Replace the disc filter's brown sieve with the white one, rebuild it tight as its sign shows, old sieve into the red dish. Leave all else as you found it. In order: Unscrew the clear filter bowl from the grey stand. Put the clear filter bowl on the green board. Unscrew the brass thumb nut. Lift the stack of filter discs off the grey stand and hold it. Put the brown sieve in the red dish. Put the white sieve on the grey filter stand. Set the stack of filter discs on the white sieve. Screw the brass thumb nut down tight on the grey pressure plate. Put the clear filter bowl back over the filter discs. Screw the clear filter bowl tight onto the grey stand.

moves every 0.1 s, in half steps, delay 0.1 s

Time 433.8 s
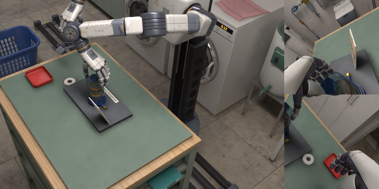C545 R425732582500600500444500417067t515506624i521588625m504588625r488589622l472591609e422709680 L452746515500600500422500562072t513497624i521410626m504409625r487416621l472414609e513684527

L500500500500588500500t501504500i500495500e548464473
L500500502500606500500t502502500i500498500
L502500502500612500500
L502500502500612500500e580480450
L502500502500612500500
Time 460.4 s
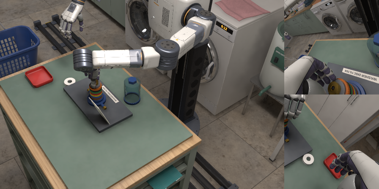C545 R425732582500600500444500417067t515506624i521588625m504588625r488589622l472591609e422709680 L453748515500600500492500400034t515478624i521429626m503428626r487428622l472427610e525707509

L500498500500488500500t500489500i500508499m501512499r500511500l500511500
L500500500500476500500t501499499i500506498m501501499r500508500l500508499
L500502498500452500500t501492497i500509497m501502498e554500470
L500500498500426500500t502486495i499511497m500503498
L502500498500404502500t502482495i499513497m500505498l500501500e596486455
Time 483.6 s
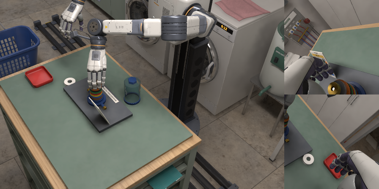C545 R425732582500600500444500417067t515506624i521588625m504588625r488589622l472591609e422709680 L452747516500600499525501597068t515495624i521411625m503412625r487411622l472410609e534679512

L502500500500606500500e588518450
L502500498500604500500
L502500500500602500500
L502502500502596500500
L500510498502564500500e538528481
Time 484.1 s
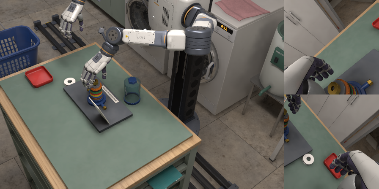C545 R425732582500600500444500417067t515506624i521588625m504588625r488589622l472591609e422709680 L453747516500600499589500545068t515495624i521412625m503412625r487411622l472410609e551685502

L498522496502528500500e511514493
L498540498
L498552500
L500558500500498500500
L500558498
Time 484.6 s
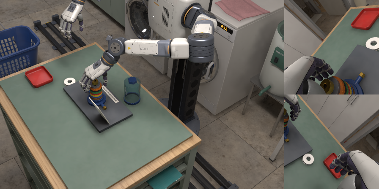C545 R425732582500600500444500417067t515506624i521588625m504588625r488589622l472591609e422709680 L452757516500600499597500526068t515495624i521412625m503412625r487411622l472410609e554692499

L500546500
L498530500
L498514502
L500504500
hold
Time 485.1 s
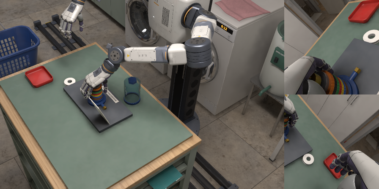C545 R425732582500600500444500417067t515506624i521588625m504588625r488589622l472591609e422709680 L452764516500600499596500527068t515495624i521412625m503412625r487411622l472410609e553695499

hold
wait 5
Lt500490500i500511500m501509500r500509500l500509500
Lt500488500i500513500m501512500r500511500l500512500
Lt500488500i500512500m500512500r500511500l500511500
Lt500497500i500505500m500505500l500504500
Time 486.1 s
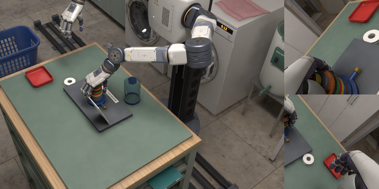C545 R425732582500600500444500417067t515506624i521588625m504588625r488589622l472591609e422709680 L452764516500600500596500527050t515487624i521422625m504421625r487420622l472420609e553695499

Li500501500m500499500r500506500l500504500
Lt501492499i500503500m500500499
Lt501485498i500507499m500502499
Lt501483497i500508499m500504499
L500498500t501483497i500511498m500507499r500502500l500502500
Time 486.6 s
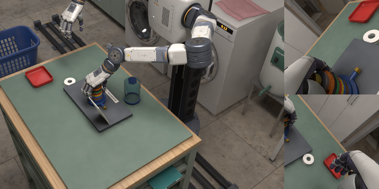C545 R425732582500600500444500417067t515506624i521588625m504588625r488589622l472591609e422709680 L452764516500600499596500527047t515484624i521422625m504422625r487427622l472425609e553695499

L500496500i500512498
L500490500l500502500
L500484500e504488502
L500480500e504488502
L500478500e504488502
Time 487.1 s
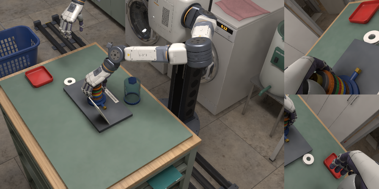C545 R425732582500600500444500417067t515506624i521588625m504588625r488589622l472591609e422709680 L452762516500600499596500527046t515484624i522423625m504423625r487429622l472427609e554694499

L500480500e502490502
hold
hold
hold
hold
L500484500
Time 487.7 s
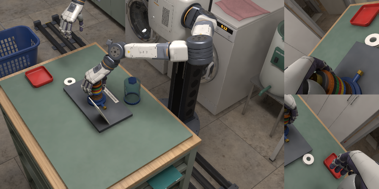C545 R425732582500600500444500417067t515506624i521588625m504588625r488589622l472591609e422709680 L452759516500600499596500527046t515484624i522423625m504423625r487429622l472427609e554692499

L500466500
L500446500
L502434500
L504426496e514470507
R502500498 L511428491e520472505
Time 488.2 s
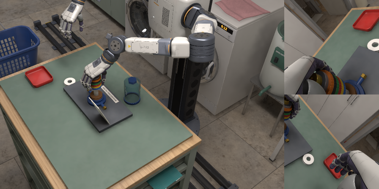C545 R425732582500600500444500417067t515506624i521588625m504588625r488589622l472591609e422709680 L453748516500600500596500527046t515484624i522423625m504423625r487429622l472427609e556688500

R509500481 L528448476e536486499
R517502459 L549472459e557504490
R529504430 L564490441e573516487
R539506409 L571500433e579524488
R543508401 L575504431e581528490
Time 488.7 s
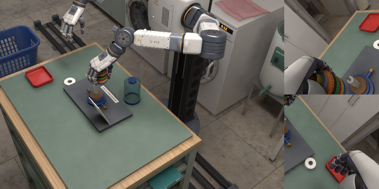C545 R429733572500600500444500417067t515506624i521588625m504588625r488589622l472591609e422708667 L463738506500600499596500527046t515484624i522423625m504423625r487429622l472427609e571689498

R541506401 L575504433e579530494
R541506405 L573504435e574532497
R541508405 L575504435e572534501
R541506405 L573506435e566532505
R541506403 L571510437e562528508
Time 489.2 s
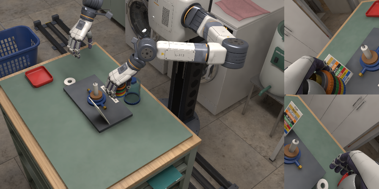C545 R440735546500600501444501417067t515506624i521588625m504588625r488589622l472591609e428705641 L483740489500600500596500527046t515484624i522423625m504423625r487429622l472427609e591697498

R541506403 L556526450
R541508403 L539546465
R539514409 L519572481
R534524420 L506588494
R524548444 L500598500
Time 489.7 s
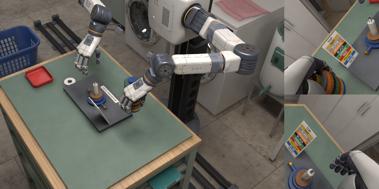C545 R451737521500600501444501417067t515506624i521588625m504588625r488589622l472591609e441705618 L494752479500600500596500527046t515484624i522423625m504423625r487429622l472427609e598704499

R512572469e516518477 L498594502
R503590490e500524496 L500580502
R500594500e494538504 L500564502e494506498
R500588502 L500544500
R500570500 L498524500
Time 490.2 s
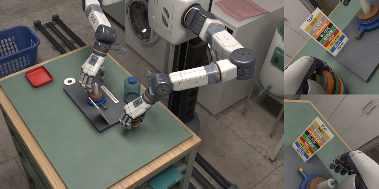C545 R453758515500600501444500417067t515506624i521588625m504588625r488589622l472591609e442713615 L494773479500600500596500527046t515484624i522423625m504423625r487429622l472427609e597707498

R500546500
R502524502
R500508502
hold
Lt500484498i498511499m501507499
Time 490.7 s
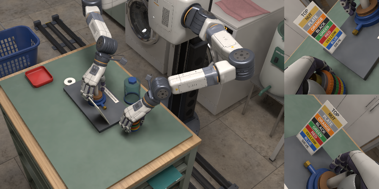C545 R453767515500600500444500417067t515506624i521588625m504588625r488589622l472591609e442716616 L494775479500600500596500527046t515484624i522423625m504423625r487429622l472427609e596708498

hold
Rt500506500i500494500m500494500r500494500l500495500
Rt500512500i500488500m500488500r500488500l500488500
Rt500512500i500488500m500488500r500488500l500489500
Rt500502500i500499500m500499500r500494500l500496500
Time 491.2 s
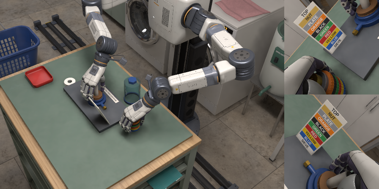C545 R453767515500600500444500417052t515513625i521580626m504580625r488581622l473581609e442716616 L494775479500600500596500527046t515485624i521424626m504423625r487429622l472427609e596708498

Rt500505499i500499499m500499499r500497500l500498500
Rt500508499i500498499r500498500
R502498500t500510499i500495500m500497500r500497500l500497500
R500490500t501511499i500494500m500496500r500497500l500497500
R500476500t501511499i500493500m500495500
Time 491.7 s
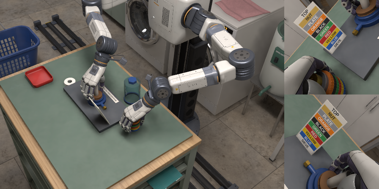C545 R453766515500600500444500417048t515516624i521579625m504580625r488575622l472577609e442716616 L494775479500600500596500527046t515485624i521424626m504423625r487429622l472427609e596708498

R500452500t501513498i500492499m500494499r500498500l500498500
R500426500
R500408500l500499500
R498400500500502500500
R483416509500508500500
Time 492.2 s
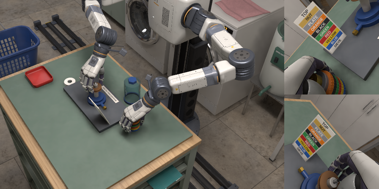C545 R453750515500600500444500417047t515517624i521578625m504579626r488572622l472575609e443706616 L494775479500600500596500527046t515485624i521424626m504423625r487429622l472427609e596708498

R464442519500516500500
R439476534500528500500
R421504544500536500500
R408516549500542500500
R406520551500544500500
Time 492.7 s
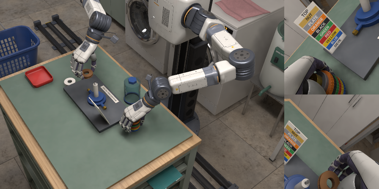C545 R439741523500600500427500432047t515517624i521578625m504579626r488572622l472574609e439702622 L494775479500600500596500527046t515485624i521424626m504423625r487429622l472427609e596708498

R408520551500544500500
R410520550500542500500
R408518549500542500500
R408520549502542500500
R410524550502542500500
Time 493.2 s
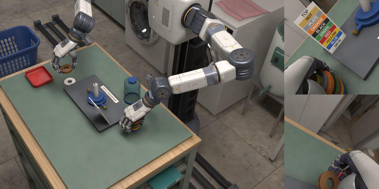C545 R415746536501600499406500465047t515517624i521578625m504579626r488572622l472574609e434703629 L494775479500600500596500527046t515485624i521424626m504423625r487429622l472427609e596708498

R414532548500540502500
R418544546500538502500
R423554543500536500500
R425560543500536500500
R429558539500534502500
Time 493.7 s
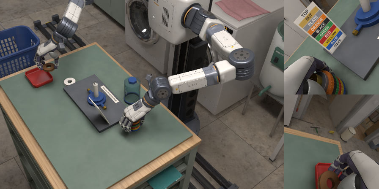C545 R393757547501600500400501499046t515517624i521578625m504579626r488572622l472574609e432709630 L494775479500600500596500527046t515485624i521424626m504423625r487429622l472427609e596708498

R446544530502526502500
R466528520500516500500
R483512509500508500500
hold
hold
